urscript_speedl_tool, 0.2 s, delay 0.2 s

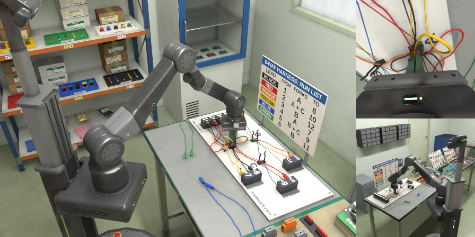R 223 1019 1289, 0 100 -1, -100 0 -5, 2. Base. Camera 1054, -2 56 83, 100 4 0

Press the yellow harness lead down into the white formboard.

speedl(in_tool([0.000, 0.000, 0.000, 0.00, 0.00, 0.00]), a=5)
rq_move(225)
set_base([0.000, 0.000, 0.00])
